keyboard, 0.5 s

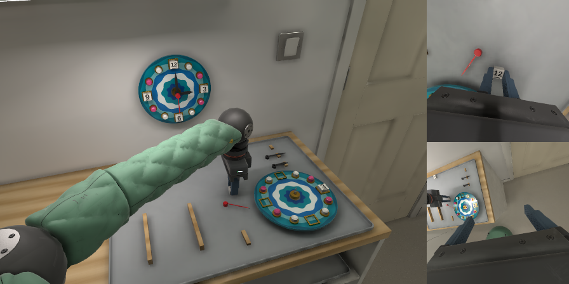R 539 232 586, -26 93 28, 94 17 30, 110. L 47 560 583, 0 100 0, -19 0 98, 21. Camera 583, -1 57 82, 100 2 0

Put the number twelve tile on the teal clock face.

L> d7 r21 w2 e4 x20
